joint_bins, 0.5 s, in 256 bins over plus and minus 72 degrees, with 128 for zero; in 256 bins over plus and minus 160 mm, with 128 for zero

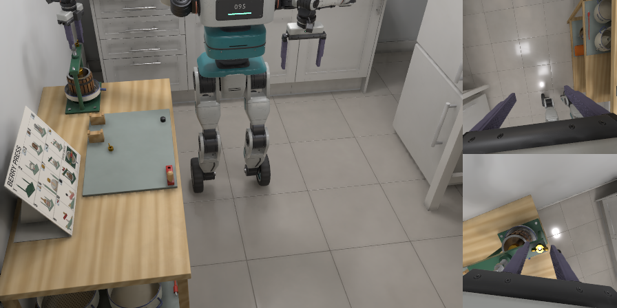R joints 62 139 -79 84 -69 84 66, 19 -714 233, 0 0 -100, -87 50 0, 55. L joints 114 34 -92 83 -71 103 -129, 492 181 335, 0 0 -100, 0 -100 0, 128. Torso joints 384. Base. Camera 2125 -373 1354, -74 13 -66, 16 99 1

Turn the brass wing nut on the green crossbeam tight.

138 127 130 128 120 135 34 109 128 128 128 128 128 128 128 255 128 128 128 128
